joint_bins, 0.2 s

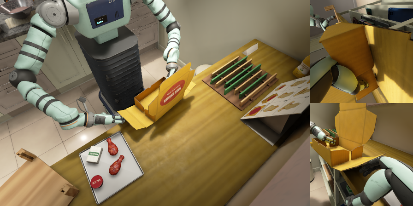R joints 36 59 -31 86 132 -60 -7, 515 -233 791, -26 57 -78, 83 54 13, 60, tips 12 3 104, 17 75 105, 4 76 105. L joints 30 34 -35 105 30 -37 -42, 565 101 774, 87 7 -49, -8 100 0, 0, tips 9 -32 103, 17 -42 105, 3 -41 104. Torso joints 186. Base. Camera 940 -304 1445, -47 33 -82, 60 80 -3

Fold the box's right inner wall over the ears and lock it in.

148 120 126 115 127 108 113 193 128 128 128 128 128 128 128 128 128 128 128 128 128 128 128 128 0 128 128 128 128 128 128 128 126 129 128 128 128 128
